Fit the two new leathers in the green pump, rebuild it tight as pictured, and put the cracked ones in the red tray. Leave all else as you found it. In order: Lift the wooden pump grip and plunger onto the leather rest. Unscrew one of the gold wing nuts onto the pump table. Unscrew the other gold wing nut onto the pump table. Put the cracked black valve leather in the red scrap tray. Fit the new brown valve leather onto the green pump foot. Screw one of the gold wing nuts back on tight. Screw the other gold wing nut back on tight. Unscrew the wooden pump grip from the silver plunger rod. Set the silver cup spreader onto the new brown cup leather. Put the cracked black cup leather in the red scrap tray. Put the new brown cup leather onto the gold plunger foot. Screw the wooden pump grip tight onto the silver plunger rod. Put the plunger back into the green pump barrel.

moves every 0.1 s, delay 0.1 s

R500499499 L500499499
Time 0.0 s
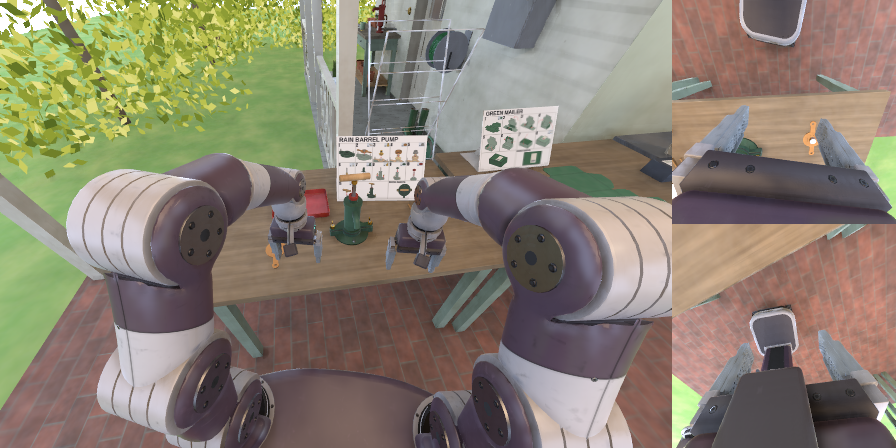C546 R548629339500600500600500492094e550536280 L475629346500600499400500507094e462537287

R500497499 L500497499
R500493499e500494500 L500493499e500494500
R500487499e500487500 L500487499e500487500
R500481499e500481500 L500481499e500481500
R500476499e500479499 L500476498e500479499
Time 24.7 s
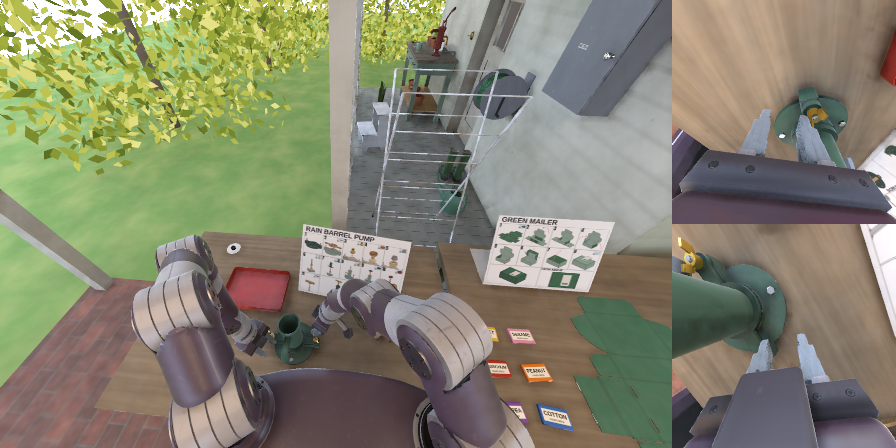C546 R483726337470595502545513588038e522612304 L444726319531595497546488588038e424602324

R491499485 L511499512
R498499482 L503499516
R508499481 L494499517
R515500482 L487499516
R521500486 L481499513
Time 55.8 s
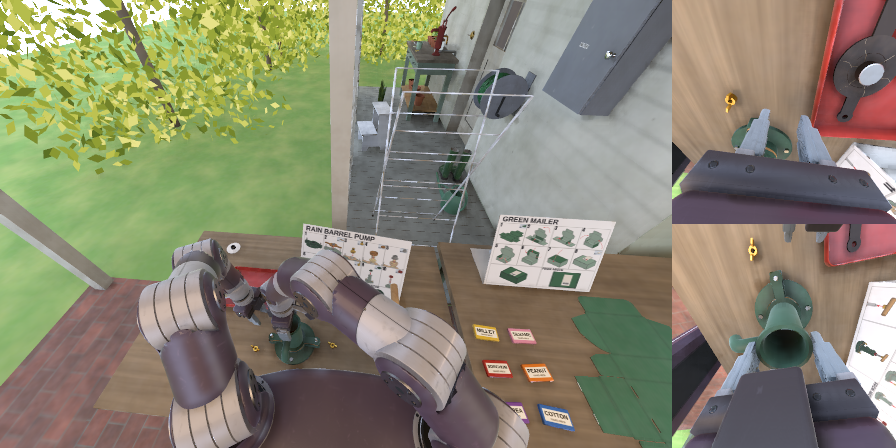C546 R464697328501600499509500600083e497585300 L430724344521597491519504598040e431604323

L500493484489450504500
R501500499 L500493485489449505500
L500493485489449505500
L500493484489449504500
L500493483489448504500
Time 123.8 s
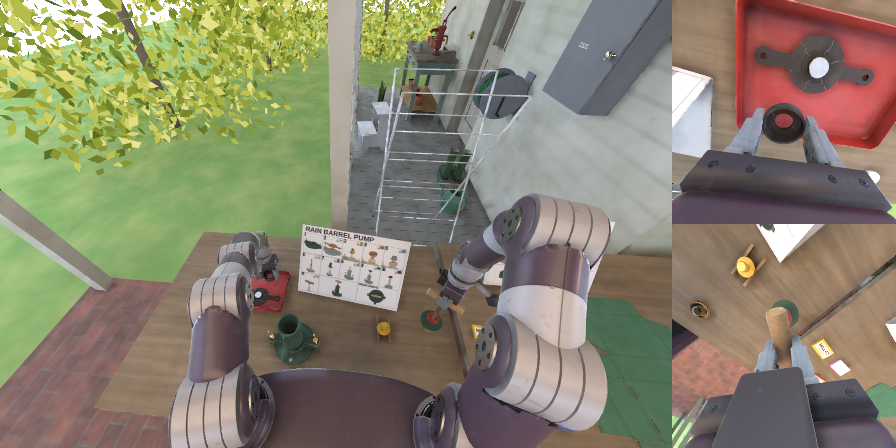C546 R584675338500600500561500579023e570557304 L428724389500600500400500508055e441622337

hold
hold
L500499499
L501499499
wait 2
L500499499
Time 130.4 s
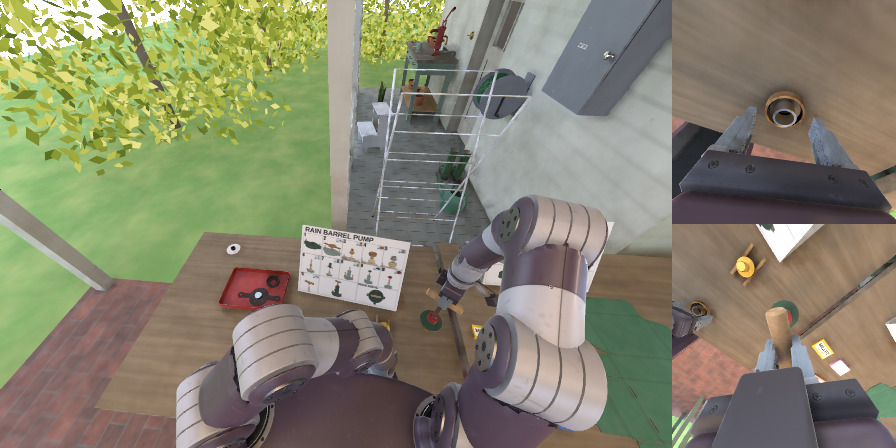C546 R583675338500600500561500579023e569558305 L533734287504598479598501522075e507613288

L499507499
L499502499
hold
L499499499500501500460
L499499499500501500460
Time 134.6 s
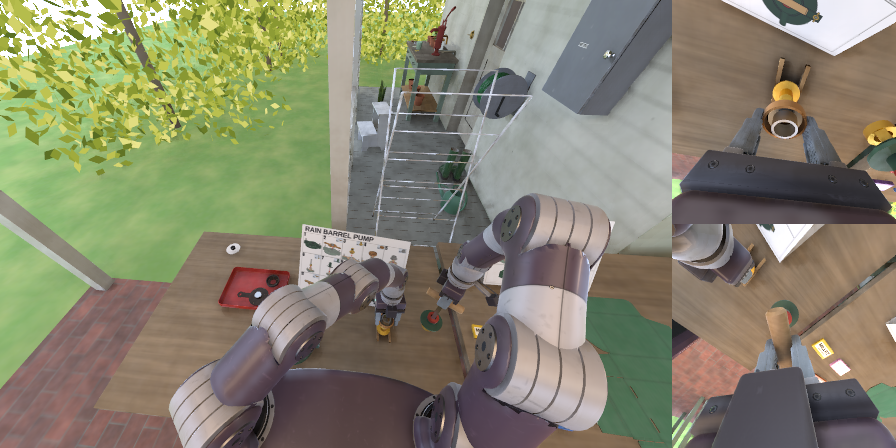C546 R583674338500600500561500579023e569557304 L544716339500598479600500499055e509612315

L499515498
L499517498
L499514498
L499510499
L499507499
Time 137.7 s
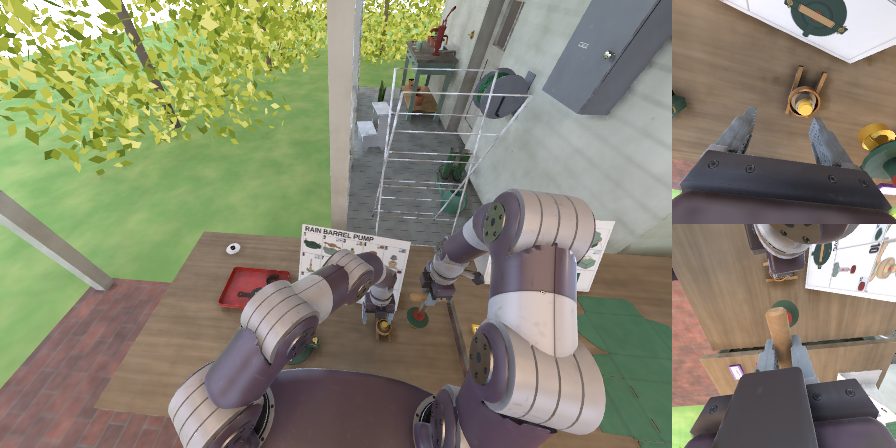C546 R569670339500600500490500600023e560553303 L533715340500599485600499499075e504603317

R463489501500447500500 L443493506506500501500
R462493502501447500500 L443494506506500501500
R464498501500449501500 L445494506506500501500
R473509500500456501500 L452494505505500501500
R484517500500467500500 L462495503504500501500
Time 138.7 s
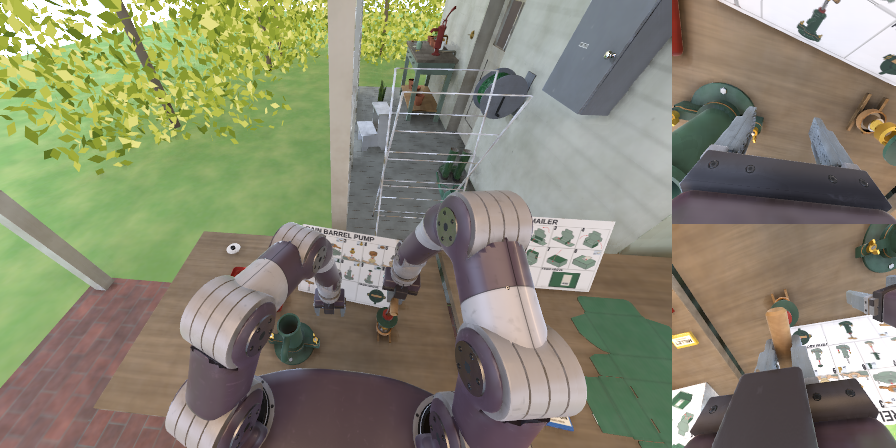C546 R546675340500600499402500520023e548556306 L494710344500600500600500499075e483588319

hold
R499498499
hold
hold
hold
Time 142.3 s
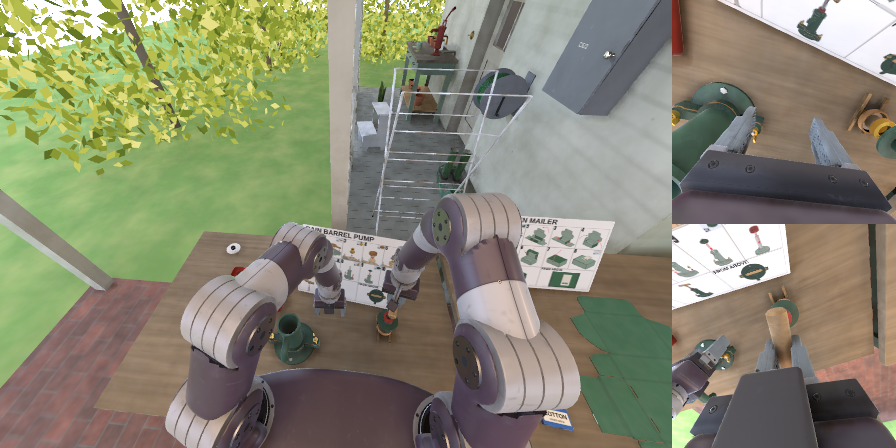C546 R547679340501600500592500461023e548559309 L494710344500600500600500499075e483588320

R499499499500559501500
R499499499500559501500
R499499499500559501500
R499499499500560501500
R499499499500559501500
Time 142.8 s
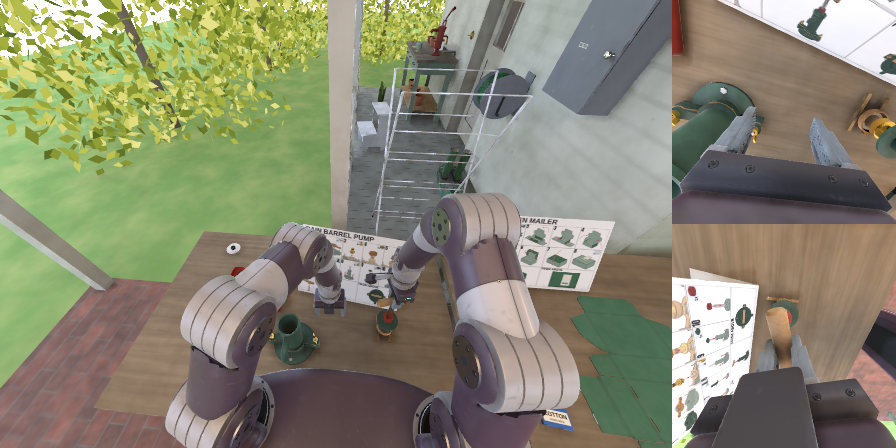C546 R547680340501600500509500400023e548559309 L494710344500600500600500499075e483588320

R498499499500559501500
R498499499501559501500
R499499499501557501500
R499499499500547501500
R499501499500535501540
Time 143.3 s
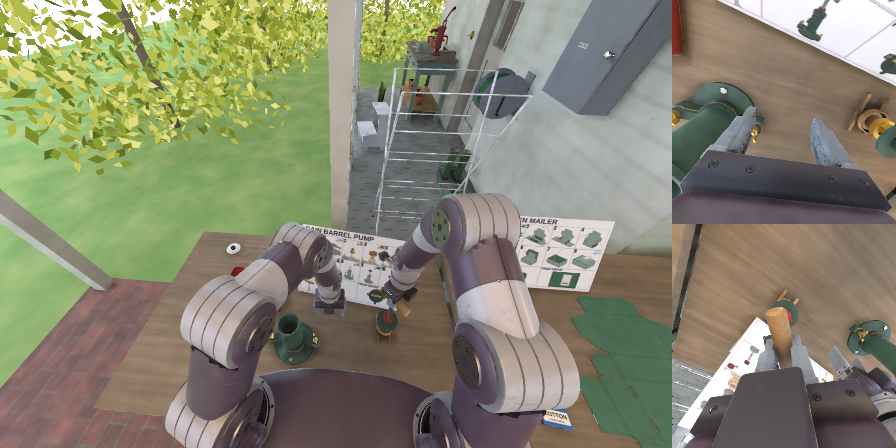C546 R547680340501600500417500444023e548559309 L494710344500600500600500499075e483588320

R499501499501519500540
R499501499501506500540
R499499499500500500511
hold
hold
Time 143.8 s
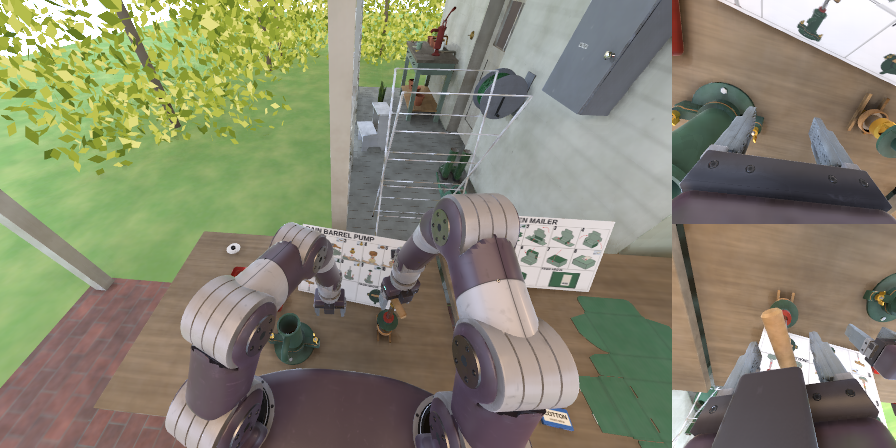C546 R547680340500600500404500474070e548560309 L495710344500600500600500499075e484588320

R500497499500499500500
R500489499500492500500
R499480499500483500500
R499479499500466500500
R499484499500451500500
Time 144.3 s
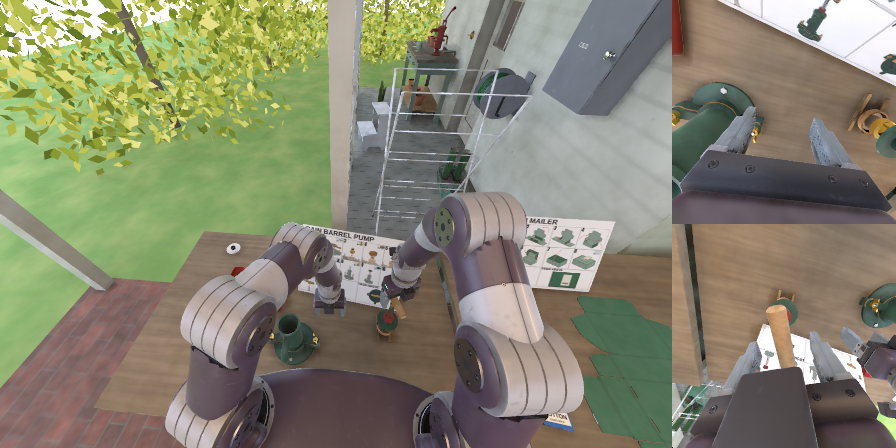C546 R547676340500600500407500462070e548557307 L494710344500600500600500499075e483588320

R500491499500443500500
R500497499500442500500
R500499499500443500500
R500499499500442500500
R500499499500443500500
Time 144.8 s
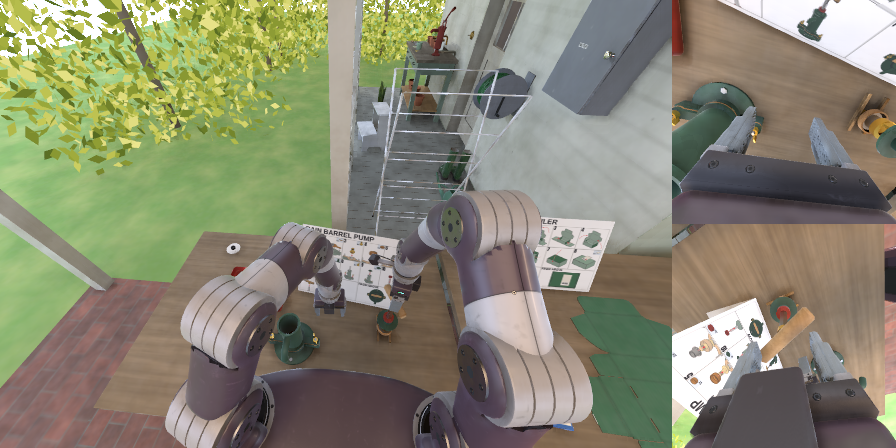C546 R547672340500600500480500402070e548554304 L495710344500600500600500499075e484588320

R499500499500443500500
R499500499500442499500
R500499499500442499500
R500499499500442500500
R500499499500442500500
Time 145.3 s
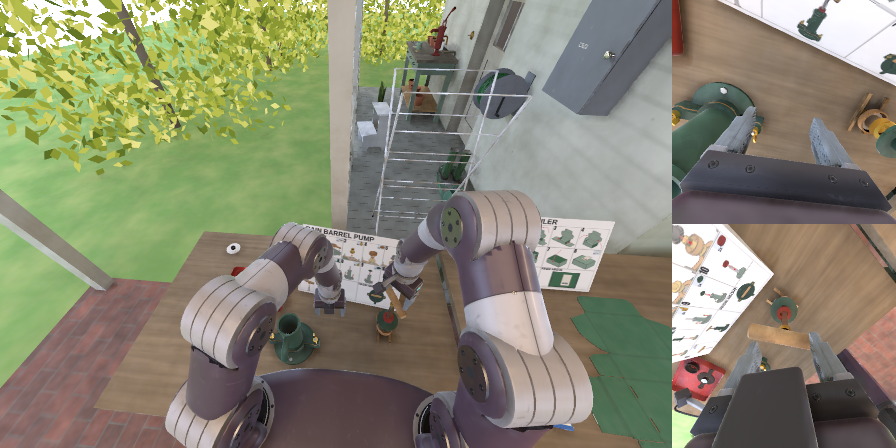C546 R547672340500600500575500434070e548554304 L495710344500600500600500499075e484588320

R500499499500442500500
R499499499500442499500
R499499499500443499500
R499499499500443500500
R500499499500442500500
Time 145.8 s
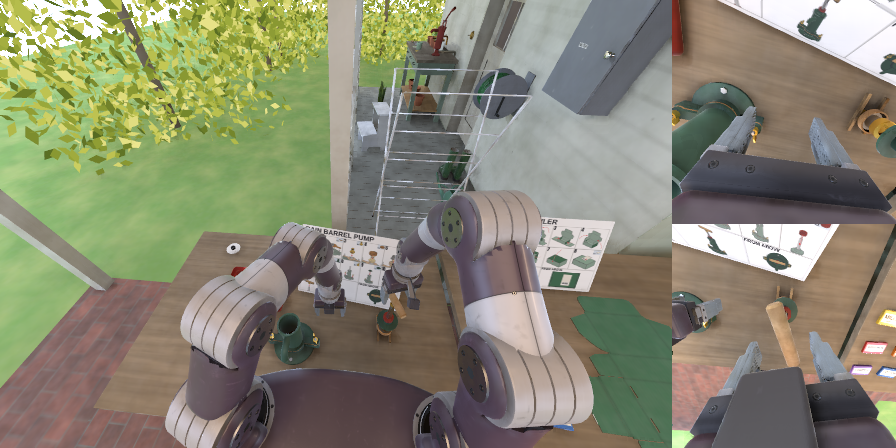C546 R547672340500600500595500532070e548554304 L495710344500600500600500499075e483588320

R500500499500442500500
R500499499500442499500
R500499499501442499500
R500499499501442500500
R500499499500442500500
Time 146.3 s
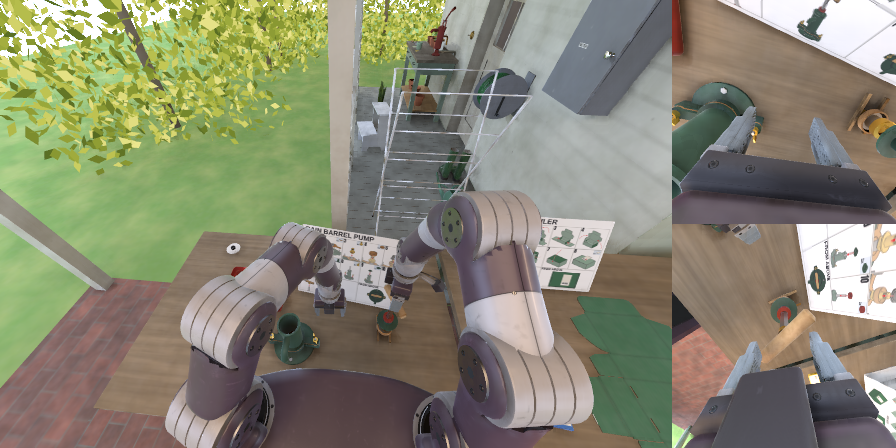C546 R547672340500600500519500598070e548554304 L495710344500600500600500499075e483588320

R500499499500443500500
R499500499500443500500
R499504499500442500500
R499509499501443499500
R500517499501454500500
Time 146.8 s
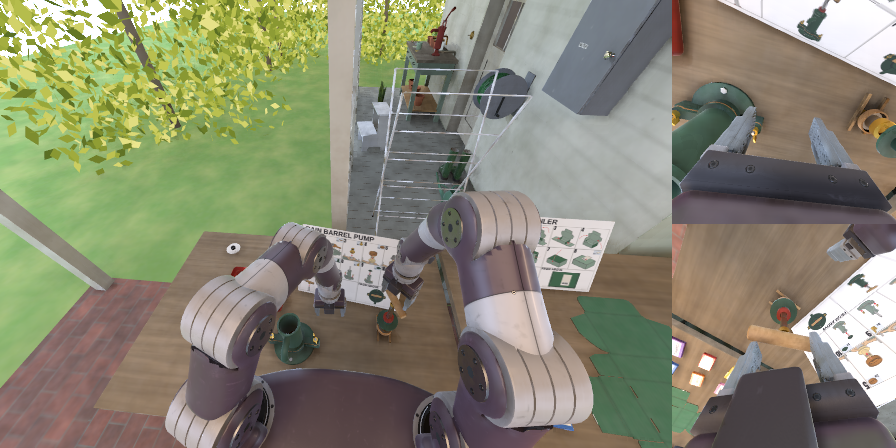C546 R547673340500600499424500565070e548555305 L495710344500600500600500499075e483588320

R500521499500467500500
R500516499500482500500
R500505500501494500460
R500499499501500500460
R499498498500501500460
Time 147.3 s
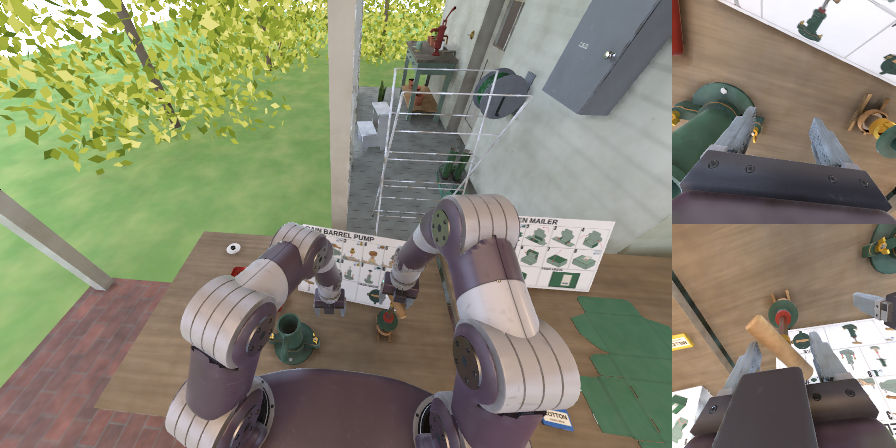C546 R547680340500600500402500518070e548560309 L494710344500600500600500499075e483588319

R499499498500500500460
hold
hold
hold
hold
R500500500500524500500
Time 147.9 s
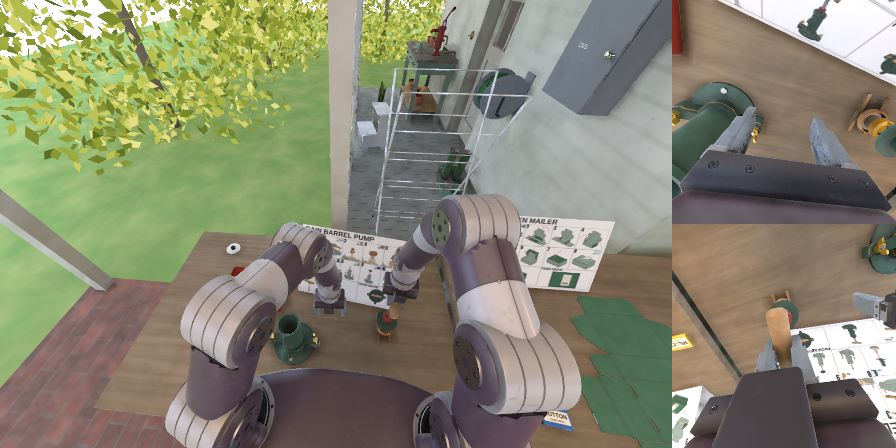C546 R547680340500600500402500518023e548560309 L495710344500600500600500499075e484588320

R500500500500548500500
R500500499500559500500
R500500499501560500500
R500500499500559500500
R500500499500559500500
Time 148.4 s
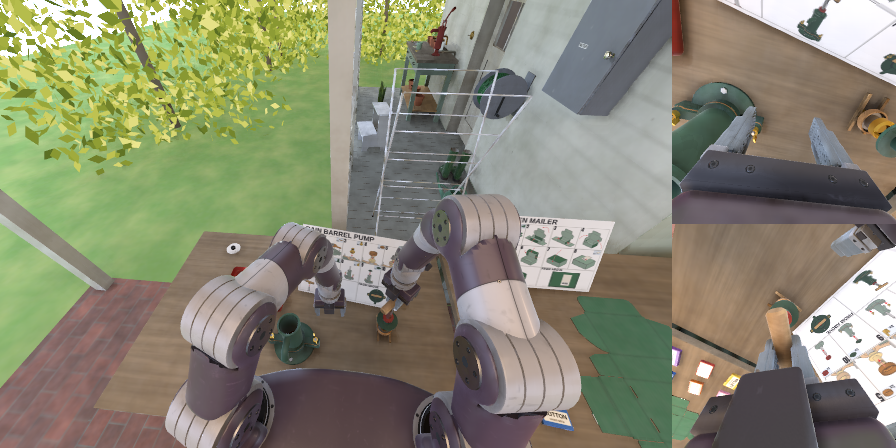C546 R547680340500600500442500582023e548560309 L495710344500600500600500499075e484588320

R500500499500559500500
R500500499500559500500
R500500499500559500500
R500500499500559500500
R500500499500559500500
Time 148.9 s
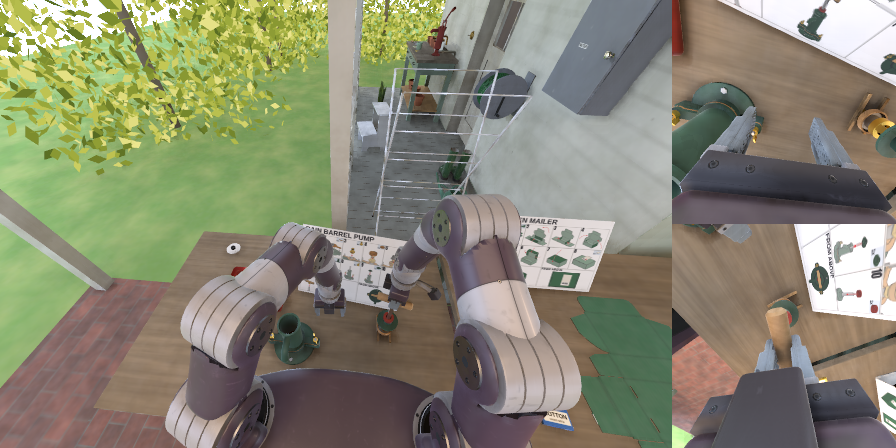C546 R547680340500600500545500589023e548560309 L495710344500600500600500499075e484588320

R500500499500559500500
R500500499500559500500
R499500499500560500500
R499500499500560500500
R500500499500559500500
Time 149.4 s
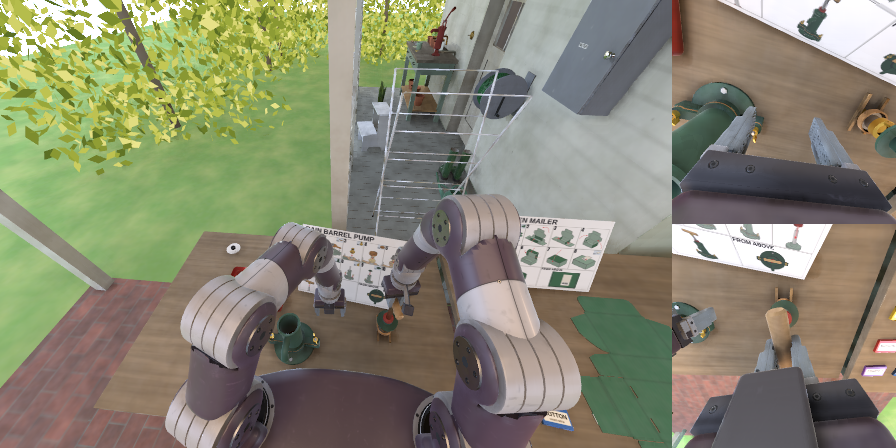C546 R547680340500600500600500503023e548560309 L495710344500600500600500499075e484588320

R500500499500559500500
R500500499500559500500
R500500499500559500500
R500500499500560500500
R500500498500560500500
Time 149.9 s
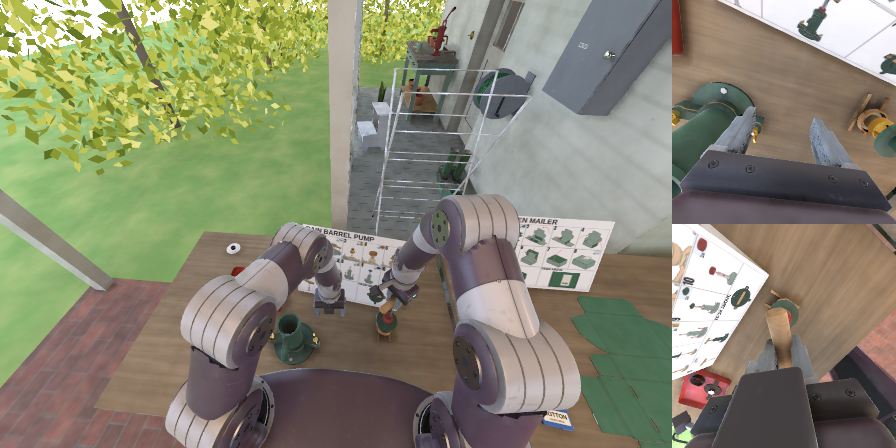C546 R547680340500600500550500414023e548560309 L495710344500600500600500499075e484588320

R499500498500559500500
R499500499500559500500
R500500499500559500500
R500500499500559500500
R499500499500557500500
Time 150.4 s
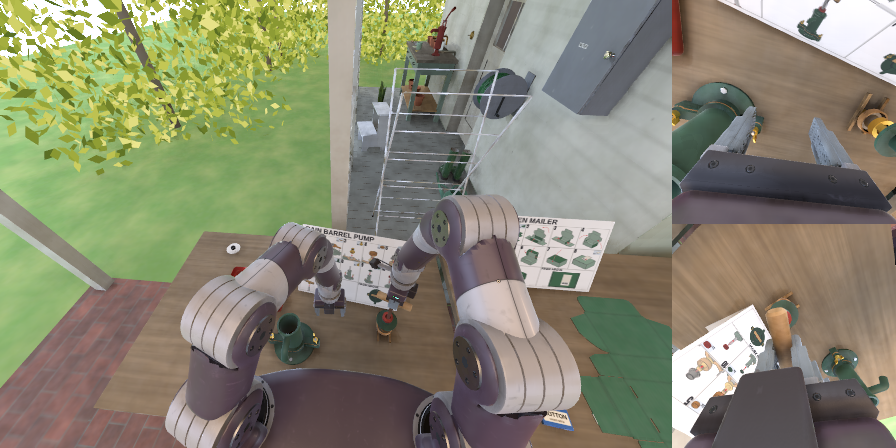C546 R547680340500600500447500415023e548560309 L495710344500600500600500499075e484588320

R499500499500547500500
R500500499500535500540
R500500499500519500540
R500499499500506500529
R499499499
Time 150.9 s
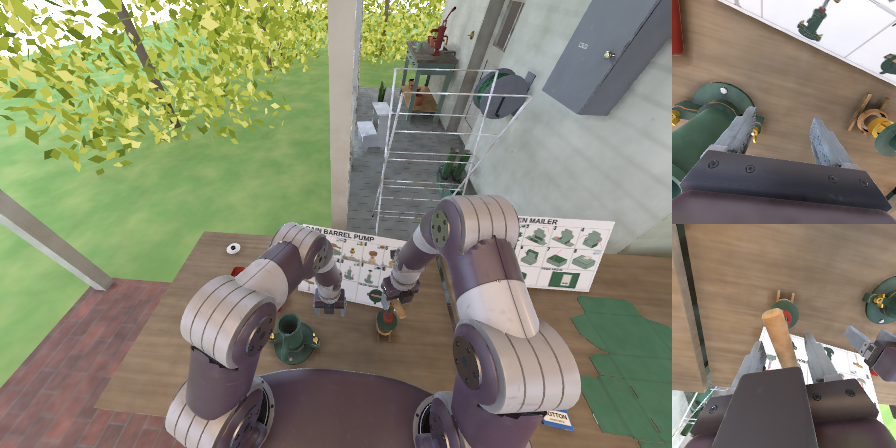C546 R547681340500600499404500473063e548560309 L495710344500600500600500499075e484588320

hold
hold
R500497499501499500500
R500488499501492500500
R500480499500483500500
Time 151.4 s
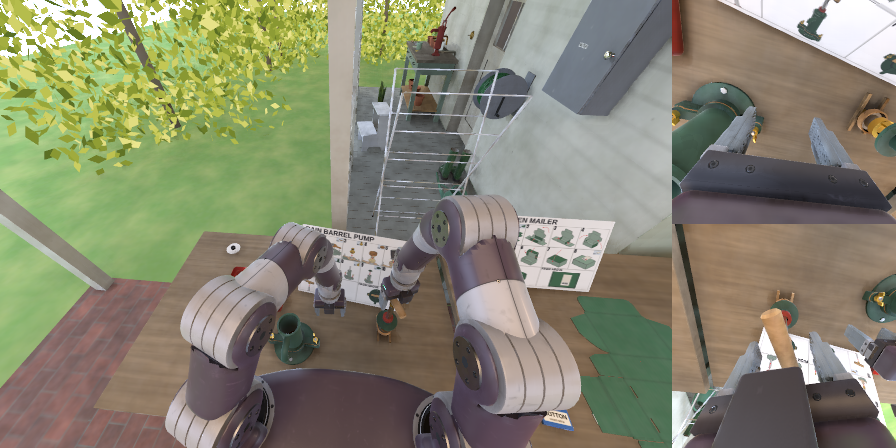C546 R547680340500600500404500473070e548560309 L495710344500600500600500499075e484588320

R500479499500466500500
R499484499500451500500
R499491499500444499500
R500497499500442499500
R500499500500442500500
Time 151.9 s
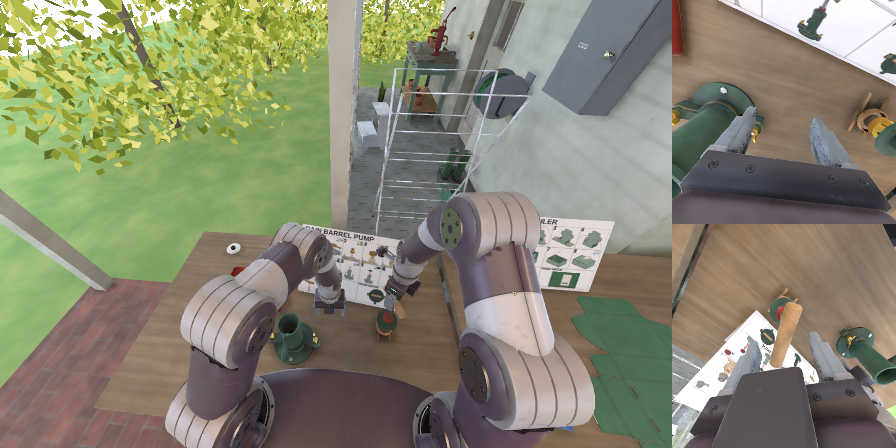C546 R547672340500600500441500419070e548555304 L495710344500600500600500499075e484588320

R500500499499442500500
R500500499500442500500
R499499499500442500500
R499499499500443500500
R500499499500443499500
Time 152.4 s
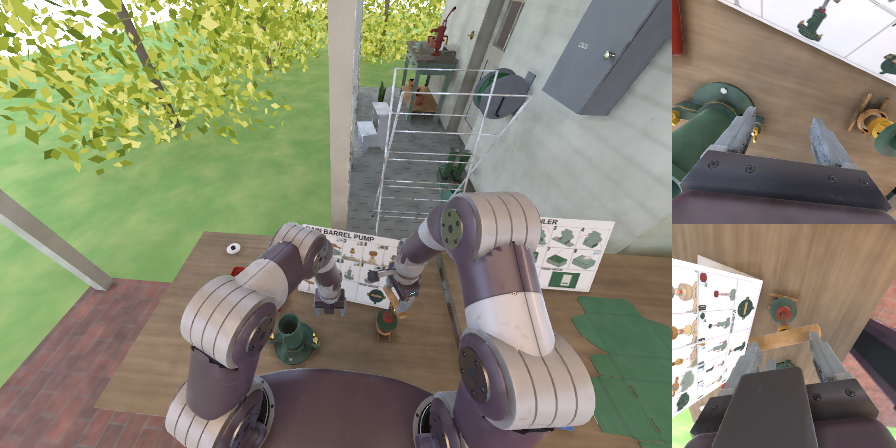C546 R547672340500600500541500409070e548555304 L495710344500600500600500499075e483588320

R500500499500442499500
R500499499500442500500
R500499499500442500500
R500499499500442500500
R499499499500443500500
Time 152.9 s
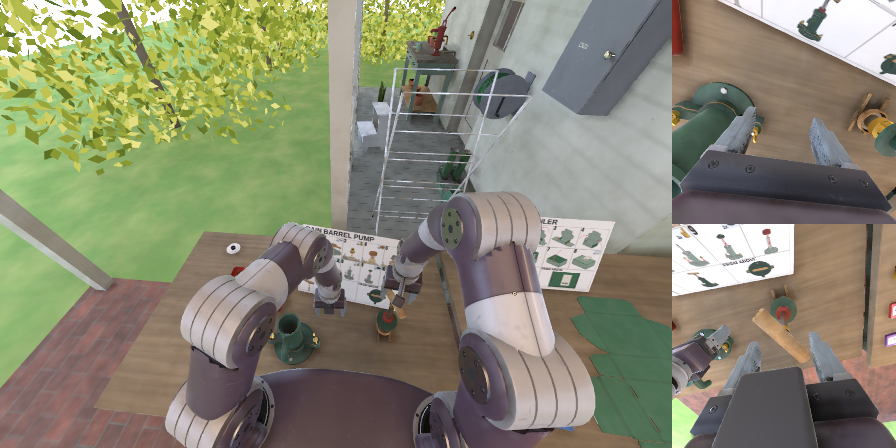C546 R547672340500600500600500491070e548555304 L495710344500600500600500499075e484588320

R499499499500443500500
R500499499500442499500
R500500499501442499500
R499500499501442500500
R499499499500442500500
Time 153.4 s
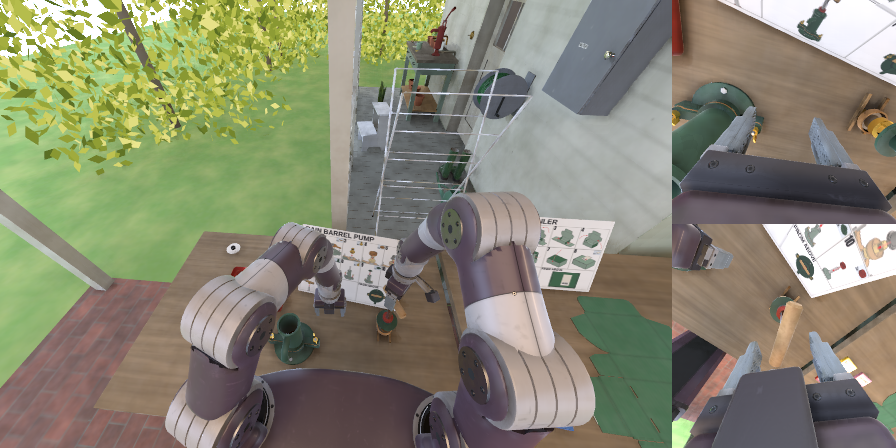C546 R547672340500600500557500582070e548555304 L495710344500600500600500499075e484588320

R500499499500443499500
R500499499500442499500
R500499499500442500500
R500500499500443500500
R500504499500442500500
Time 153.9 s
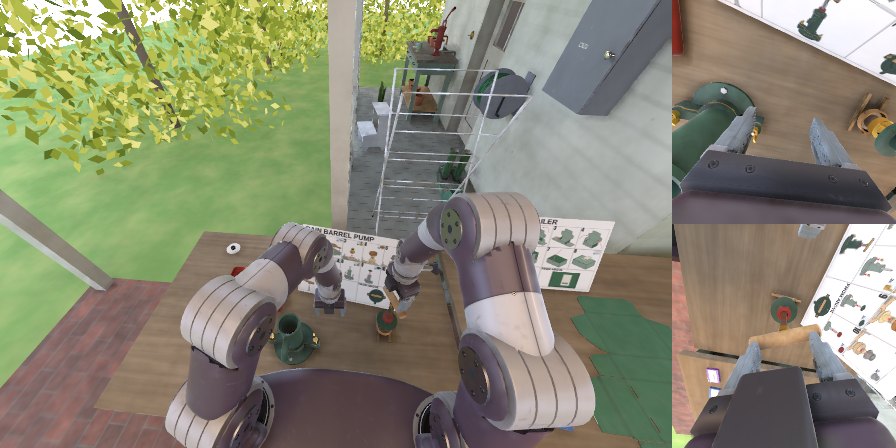C546 R547672340500600500457500590070e548555304 L495710344500600500600500499075e484588320

R499509499500444500500
R499516499501454500500
R500521499501467500500
R500516499500482500500
R500506499500494500460
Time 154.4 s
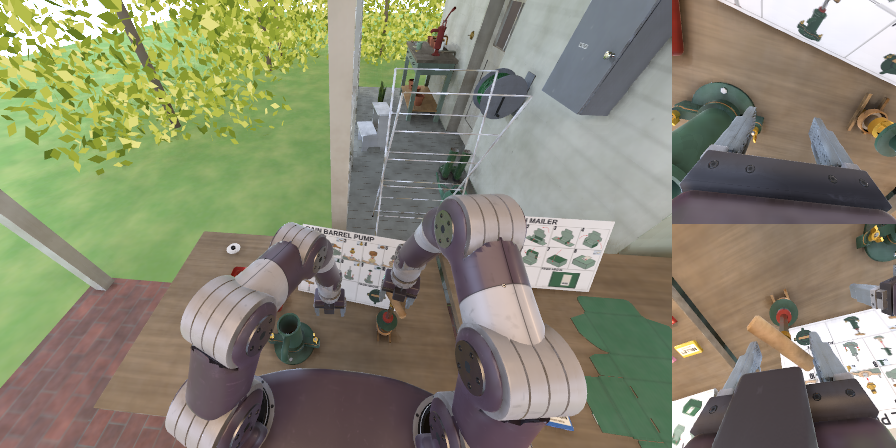C546 R547679340500600500403500524070e548559308 L495710344500600500600500499075e484588320

R499499499501499500460
R499498499501501500460
R500499499500501500470
hold
hold
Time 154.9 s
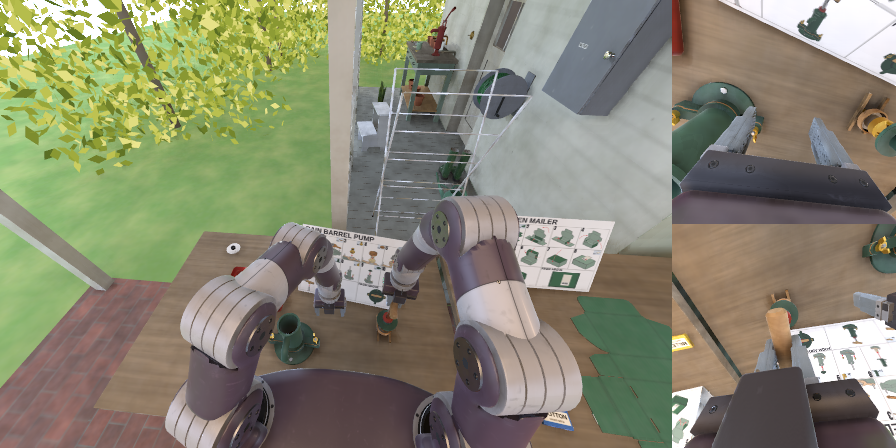C546 R547681340500600500402500519023e548560309 L495710344500600500600500499075e484588320

hold
hold
R500499499500524500500
R500499499500548500500
R500499499500558500500
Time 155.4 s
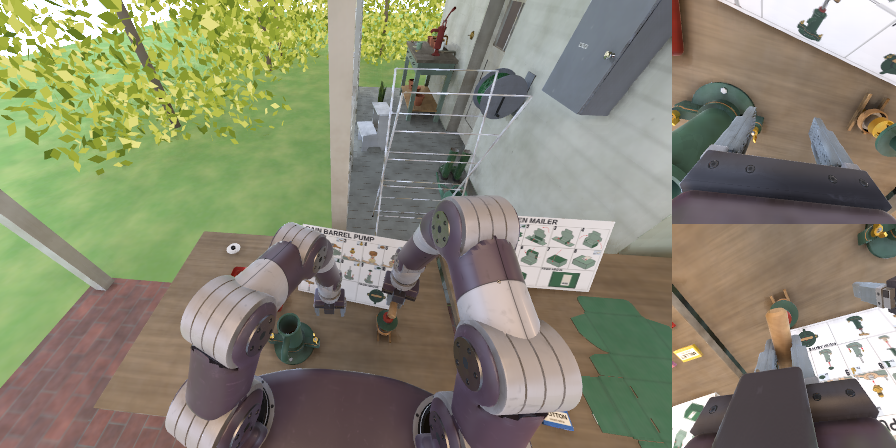C546 R547681340500600500409500541023e548560309 L495710344500600500600500499075e484588320

R499499499500558500500
R499499499500559500500
R500499499500559500500
R500499499500560500500
R500499499500559500500
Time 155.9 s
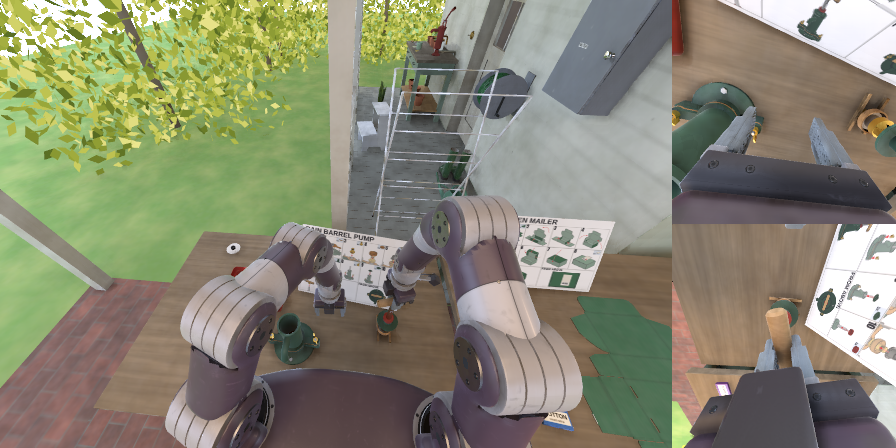C546 R547681340500600500492500600023e548560309 L495710344500600500600500499075e484588320

R500499499500559500500
R500499499500559500500
R500499499500559500500
R500499499500559500500
R500499499500559500500
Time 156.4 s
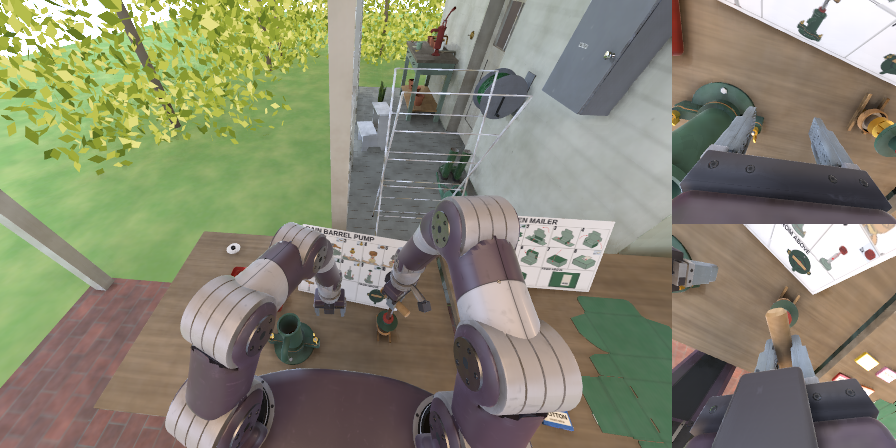C546 R547681340500600500584500554023e548560309 L495710344500600500600500499075e484588320

R500499499500559500500
R499499499500559500500
R499499499500560500500
R500499499500559500500
R500499499500559500500
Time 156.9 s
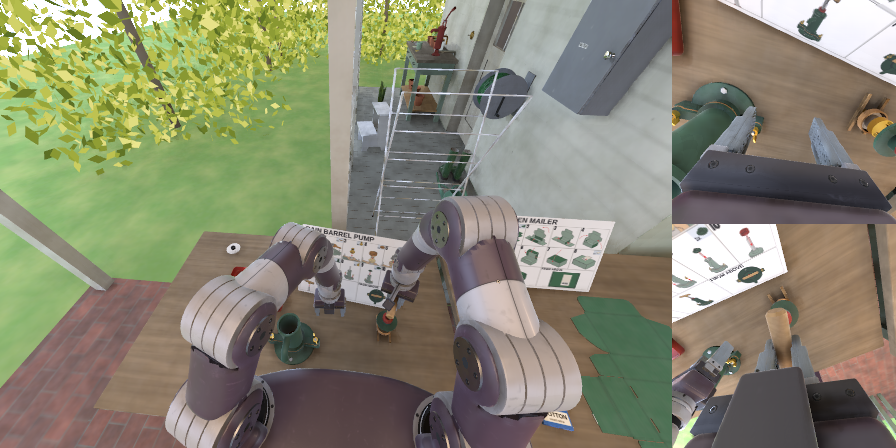C546 R547681340500600500587500451023e548561309 L495710344500600500600500499075e484588320

R500499498500559500500
R500499498500559500500e500500503
R500499499500559500500
R500499499500559500500
R499499499500559500500
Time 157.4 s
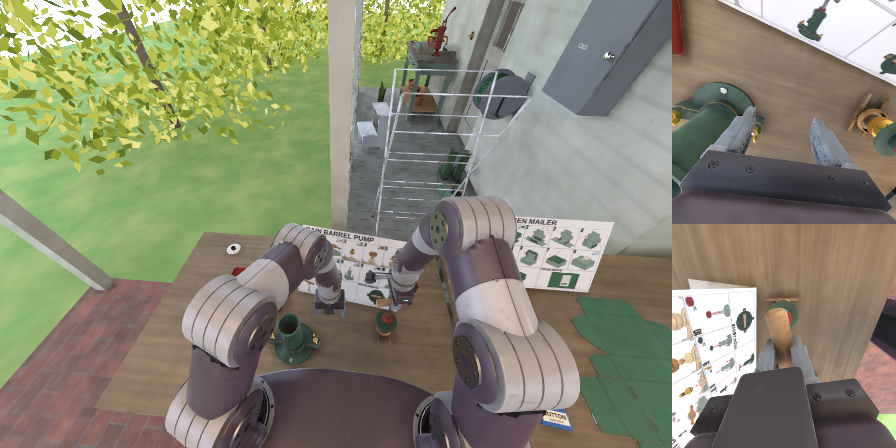C546 R547682340500600500498500400023e548561310 L494711344500600499600500499075e484589320

R499499498500559500500
R500499499500559500500
R500499499500558500500
R499499499500547500500
R499499499500534500540
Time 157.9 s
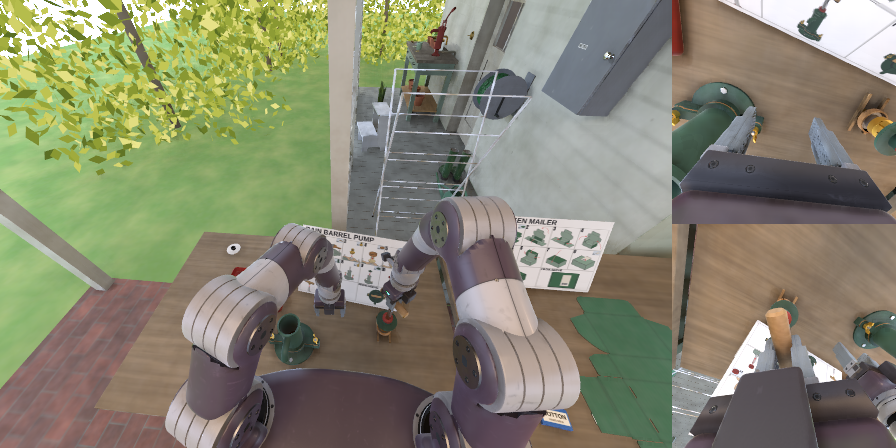C546 R547682340500600500412500452023e548561310 L495711344500600500600500499075e484588320

R500499499500519500540
R500499499500507500538
hold
hold
hold
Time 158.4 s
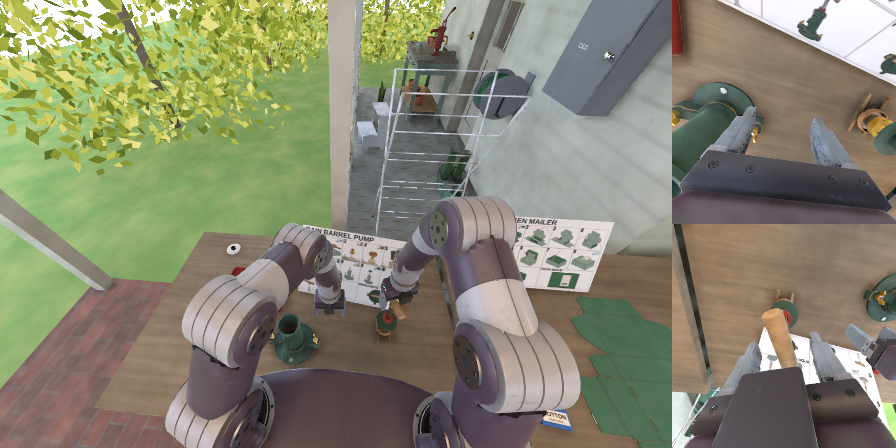C546 R547682340500600500403500474070e548561310 L495711344500600500600500499075e484589320

R500498499500498500500
R500489499500492500500
R499479499500483500500
R499479499500467500500
R500484498500453500500
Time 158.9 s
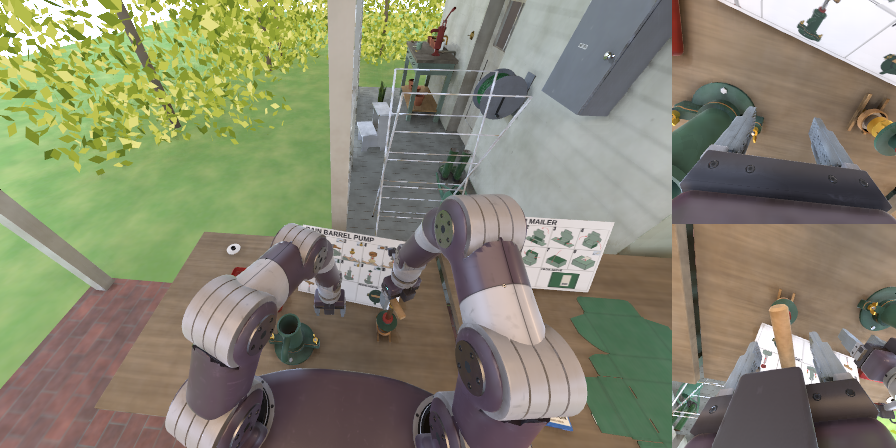C546 R547676340500600500410500457070e548558307 L494711344500600500600500499075e484589320

R500492499500447500500
R500496500500446500500
R499499499500445500500
R499499499500445500500
R500500499500446500500
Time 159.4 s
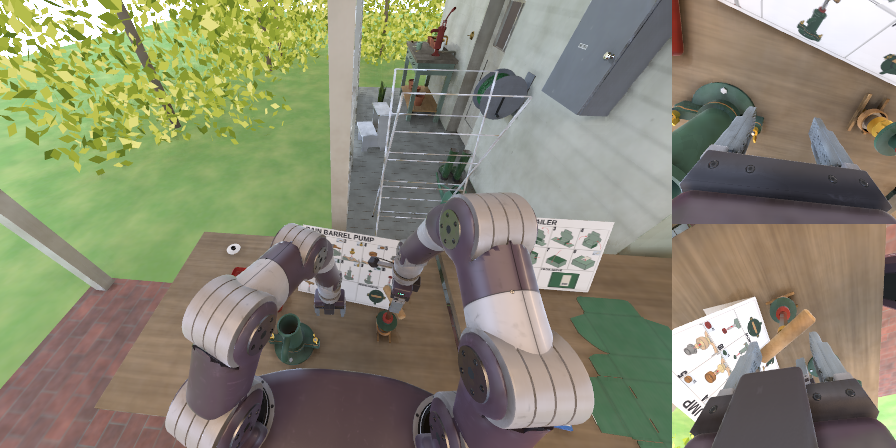C546 R547674340500600500484500401070e548556305 L494711344500600500600500499075e484589320

R500499499500446500500
R500499499500445500500
R500499499500445499500
R500500499500446500500
R499500499500445500500
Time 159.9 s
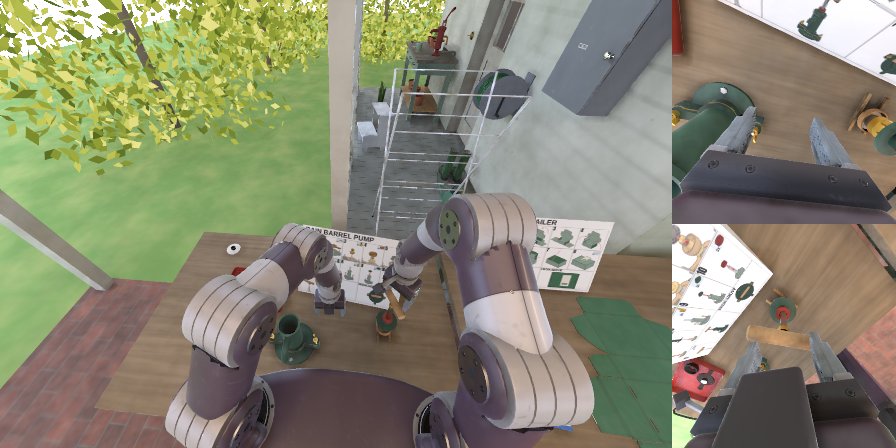C546 R547674340500600500574500433070e548556305 L494711344500600500600500499075e484589320

R499503499500446500500
R499509499501448500500
R500517499500456500500
R500522499500467500500
R500516499500482500500
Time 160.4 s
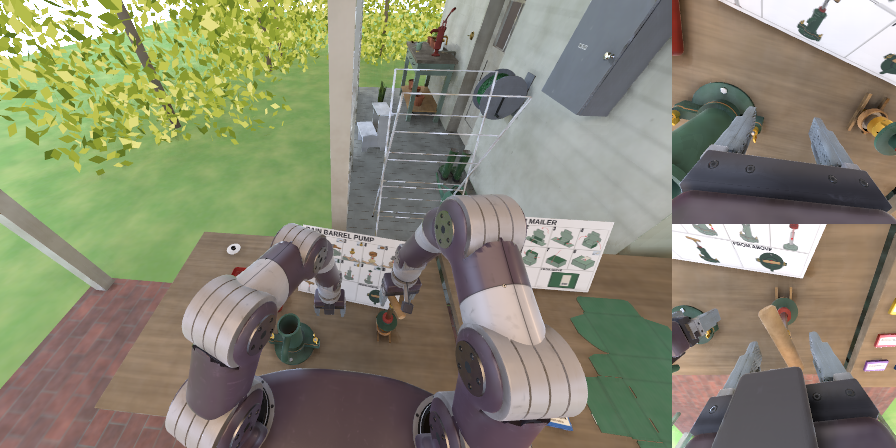C546 R547679340500600499599500516070e548558308 L495711344500600500600500499075e484589320

R500505499501493500460
R500499499501499499460
R499499498500501499460
R499499499500501500470
R500499499500503500500
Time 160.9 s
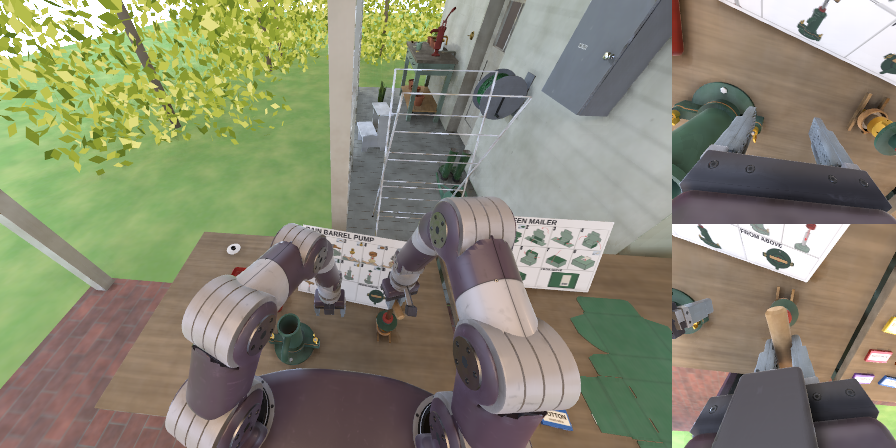C546 R547682340500600500597500526023e548561310 L495711344500600500600500499075e484588320

R500499499500520500500
R500499499500539500500
R500499499500550500500
R500499499500551500500
R500499499500551500500
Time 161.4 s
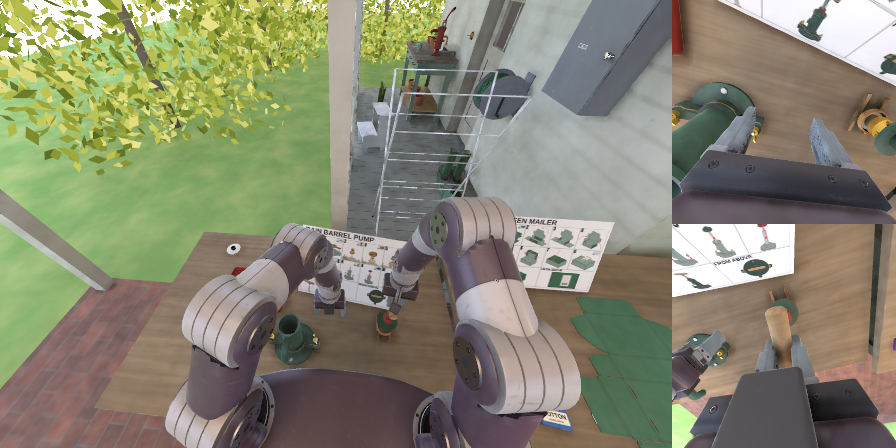C546 R547682340500600500596500471023e548561310 L495711344500600500600500499075e484589320

R500499499500550500500
R500499499500541500500
R500499499500530500500
R500499498500520500500
hold
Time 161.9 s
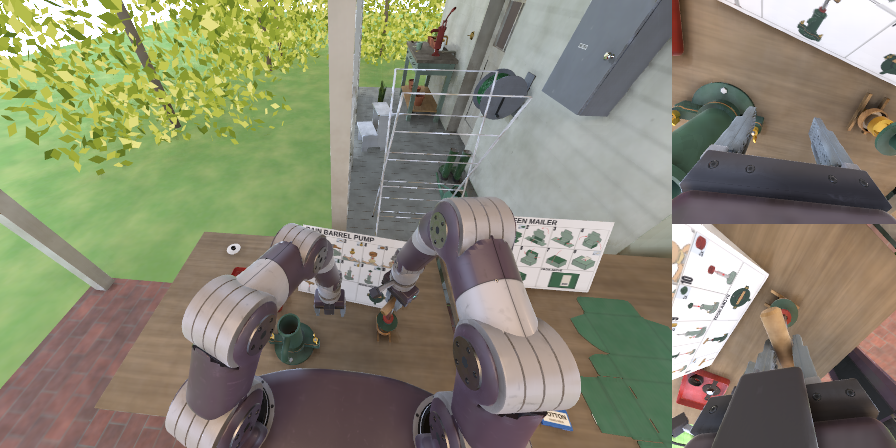C546 R547682340500600500558500418026e548562310 L495711344500600500600500499075e484588320

hold
R500499499
R500499499500504500500
R500499499500494500500
R500499499500483500500
R500499499500476500500
